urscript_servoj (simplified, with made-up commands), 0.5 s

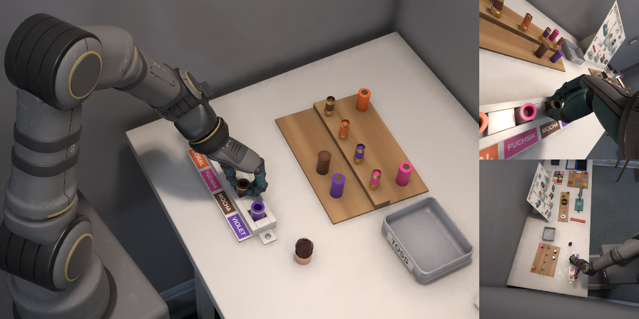R joints -29 15 -8 132 -57 43 128, 401 24 37, 0 0 -100, 50 -87 0, 16, tips 13 24 105, 20 53 105, 5 54 106. Torso joints 501. Base. Camera -61 -569 1107, 36 48 -80, 80 -60 1
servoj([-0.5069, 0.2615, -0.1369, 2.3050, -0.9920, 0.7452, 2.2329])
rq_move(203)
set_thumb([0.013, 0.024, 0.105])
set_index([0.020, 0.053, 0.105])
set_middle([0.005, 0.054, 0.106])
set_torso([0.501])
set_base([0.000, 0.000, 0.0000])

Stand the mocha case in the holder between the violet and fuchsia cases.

servoj([-0.4706, 0.2188, -0.1406, 2.2400, -0.9256, 0.7896, 2.0897])
rq_move(177)
set_thumb([0.013, 0.020, 0.105])
set_index([0.020, 0.058, 0.105])
set_middle([0.005, 0.059, 0.106])
